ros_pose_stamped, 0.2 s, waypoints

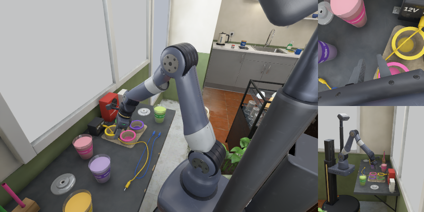R 501 101 94, 18 39 -90, 82 -56 -8, 30. Base. Camera -34 433 673, 51 -66 -55, -77 -64 5
pose: {position: {x: 0.5010, y: 0.1015, z: 0.0941}, orientation: {x: -0.867, y: -0.448, z: -0.173, w: 0.133}}
gripper: {position: 0.0300}
base: {forward: 0.0000, left: 0.0000, turn_left: 0.000}

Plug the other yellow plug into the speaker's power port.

pose: {position: {x: 0.4462, y: 0.1206, z: 0.0906}, orientation: {x: -0.808, y: -0.548, z: -0.158, w: 0.146}}
base: {forward: 0.0003, left: 0.0000, turn_left: 0.000}
